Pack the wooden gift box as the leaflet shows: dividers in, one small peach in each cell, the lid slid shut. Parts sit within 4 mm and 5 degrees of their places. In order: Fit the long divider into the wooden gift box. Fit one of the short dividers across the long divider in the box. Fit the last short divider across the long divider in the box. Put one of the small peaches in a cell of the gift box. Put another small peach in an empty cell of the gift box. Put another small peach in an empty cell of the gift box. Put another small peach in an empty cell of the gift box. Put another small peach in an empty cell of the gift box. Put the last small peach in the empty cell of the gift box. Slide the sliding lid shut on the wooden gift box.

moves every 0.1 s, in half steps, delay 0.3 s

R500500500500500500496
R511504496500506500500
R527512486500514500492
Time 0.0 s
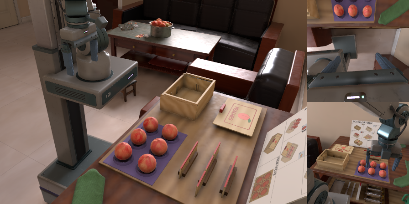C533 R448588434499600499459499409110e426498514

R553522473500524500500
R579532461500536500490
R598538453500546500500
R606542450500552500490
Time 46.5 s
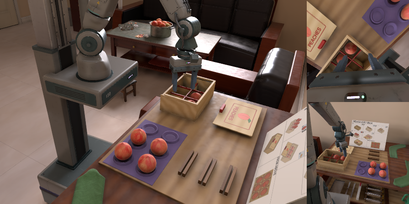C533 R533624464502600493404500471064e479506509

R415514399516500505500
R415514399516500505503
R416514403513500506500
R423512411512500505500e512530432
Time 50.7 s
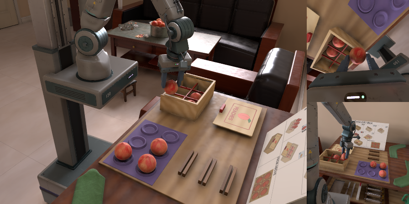C533 R524620468495598517404500472052e475505501

R557502598
R544500575
R531500551
R515500523
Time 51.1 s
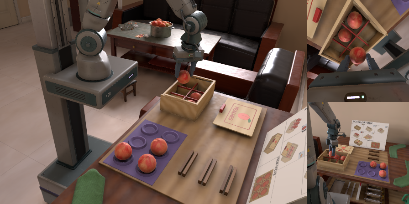C533 R538620492494598517404499472052e479506509

R505500507
hold
hold
hold
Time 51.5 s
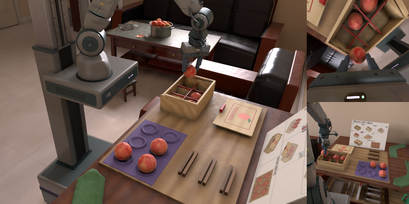C533 R546621504494598517404499472052e482508513

hold
R500498497
hold
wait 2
R499518502
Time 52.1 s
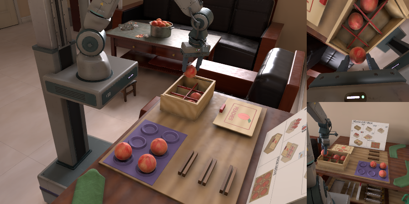C533 R546621504494598517404500472052e482508513

R499536504501498498500
R498550506
R496554507
R496550507
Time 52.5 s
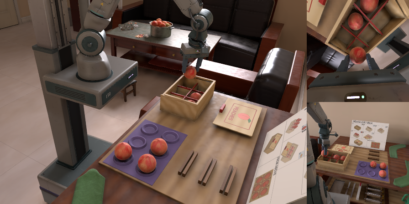C533 R545623504495598517404500471052e483508513

R498544506
R496534505
R497526503
R499520502
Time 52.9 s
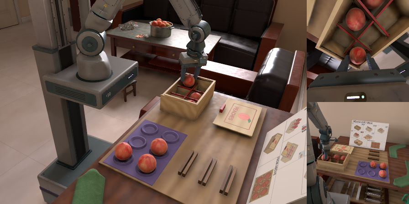C533 R545634505495598518404500471052e489512513

R502516501500502500503
hold
R500502500500500500500
hold
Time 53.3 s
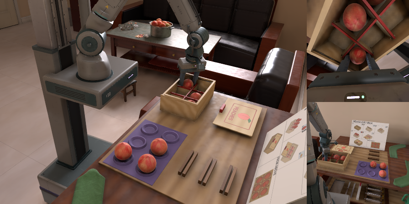C533 R545639506495598518404501471052e493514513

hold
hold
hold
R500480497
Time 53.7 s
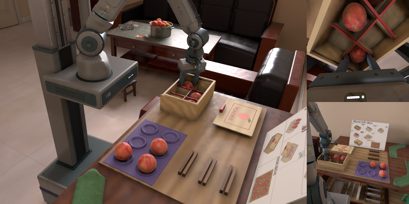C533 R545640506495598518404500471055e494515512

R501460496
R503432490
R502420478500496500503
R489432450498482496500
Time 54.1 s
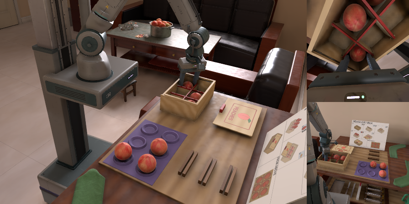C533 R545637506495598518404500471055e493514512

R476458419498466493500
R467486398498456490500
R463504390498450490504
R461510390496448492500
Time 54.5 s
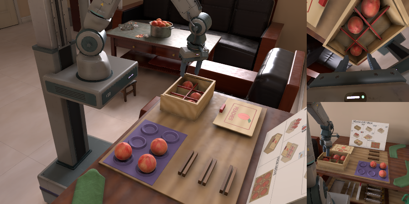C533 R544623498496599517407502463058e484509511

R461512390494448492500
R461512390494448492500
R460510387495448493505
R463510387495448493500
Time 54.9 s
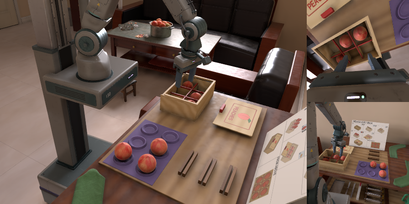C533 R536624475497599513427506432062e480507502

R462510389495448493500
R461510390495448493500
R459510389494448495504e499514450
R462510389494448495500
